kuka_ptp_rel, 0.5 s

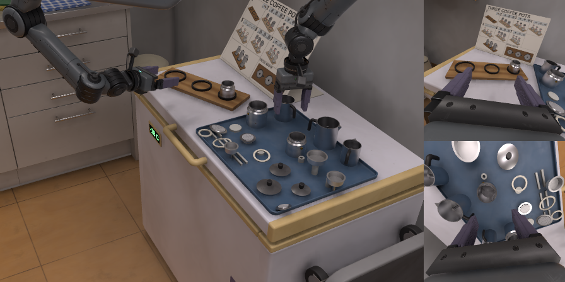R joints 37 94 -97 130 -35 -31 80, 151 -410 142, 0 0 -100, -48 88 0, 74. L joints 11 31 -109 95 71 -6 -153, 264 20 119, 84 -50 -23, -51 -86 0, 94. Torso joints 614. Base. Camera -1231 -519 951, 80 20 -57, 26 -97 3

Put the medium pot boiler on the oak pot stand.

R: PTP_REL {A1 -4.55, A2 -0.85, A3 -4.58, A4 -6.89, A5 11.51, A6 3.02, A7 -8.45}
L: PTP_REL {A1 -0.04, A2 -0.09, A3 0.01, A4 -0.09, A5 0.01, A6 0.01, A7 0.01}
